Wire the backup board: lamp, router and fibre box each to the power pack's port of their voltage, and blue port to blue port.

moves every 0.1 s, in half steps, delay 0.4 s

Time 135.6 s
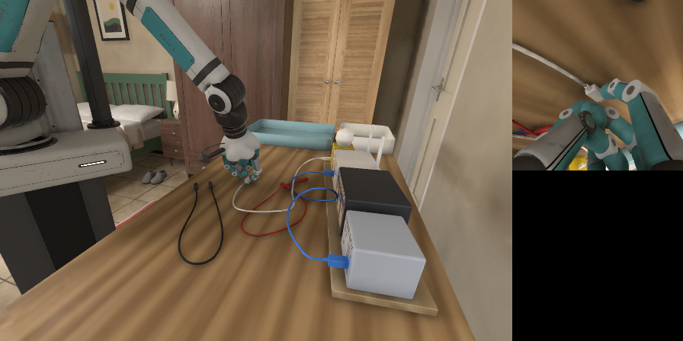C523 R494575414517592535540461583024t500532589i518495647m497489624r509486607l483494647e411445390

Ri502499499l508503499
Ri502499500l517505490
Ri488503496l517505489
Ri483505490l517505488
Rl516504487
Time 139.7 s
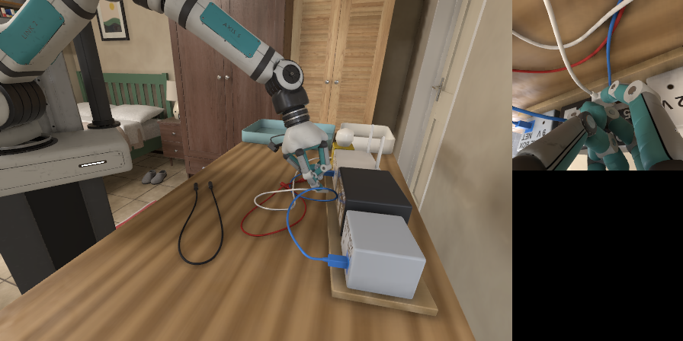C523 R537566379533590471592463490024t500532589i516497644m497489624r508486607l492501642e427459393

hold
R503502506506504499500
R507508511510506497500
R509508509510504497500
R507504505508502497500
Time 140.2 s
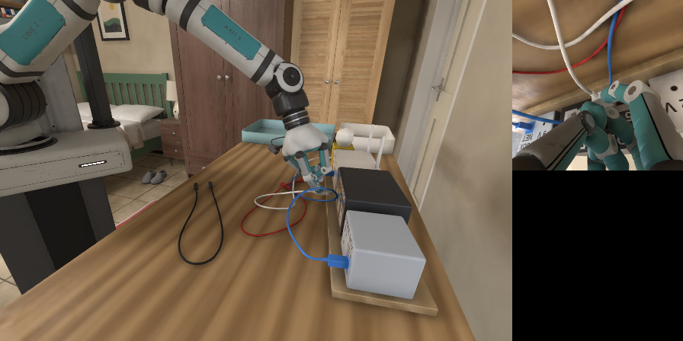C523 R537567378534589470592462490024t500532590i516497644m497489624r509486607l492501642e427460393

R506498501
R504498500
R506498499
R506498499
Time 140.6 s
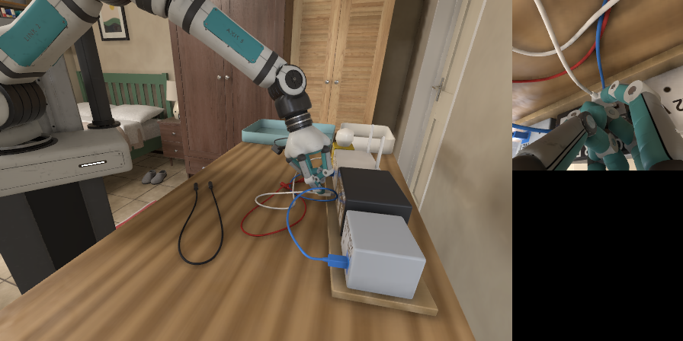C523 R539569380534590474591461485024t500532589i516497644m497489624r508486607l492501642e429461392

hold
hold
hold
hold
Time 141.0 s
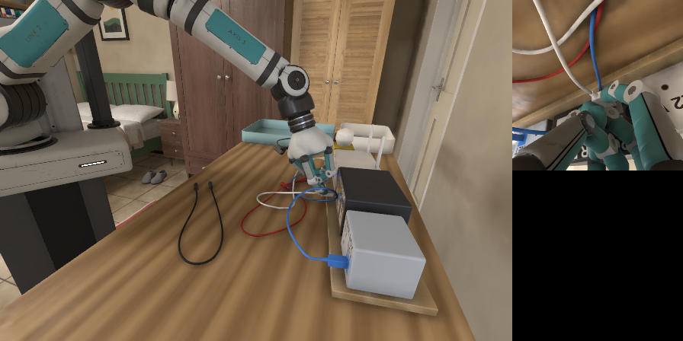C523 R541569380534591475591461484024t500532589i516496645m497489624r509486607l492501642e430462392

R496496500500506500500
R496494500500510500500
R496494500500512500500
R496496500500512500500
